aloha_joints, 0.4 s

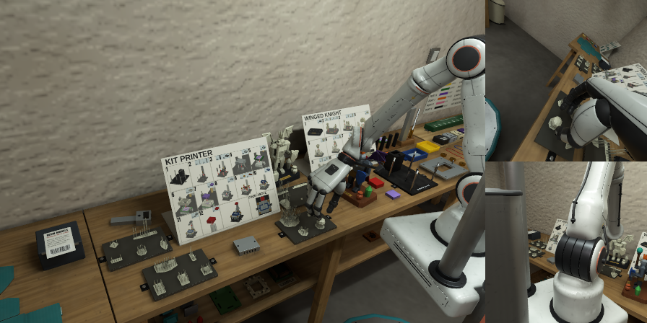R joints -27 19 132 50 48 -146, 348 300 81, 0 0 -100, -29 96 0, 40, tips 21 36 176, 34 97 178, 9 97 177, -14 57 94, -30 56 84. Torso joints 566. Base. Camera -536 864 853, 83 -23 -51, -23 -97 6
[-0.474, 0.327, 2.295, 0.878, 0.845, -2.546, 0.29, 0.021, 0.036, 0.176, 0.034, 0.097, 0.178, 0.009, 0.097, 0.177, -0.014, 0.057, 0.094, -0.030, 0.056, 0.084, 0.566, 0.000, 0.000, 0.000]

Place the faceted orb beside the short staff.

[-0.474, 0.352, 2.293, 0.905, 0.833, -2.573, 0.29, 0.021, 0.036, 0.177, 0.034, 0.097, 0.178, 0.009, 0.097, 0.177, -0.014, 0.057, 0.093, -0.030, 0.056, 0.084, 0.566, 0.000, 0.000, 0.000]
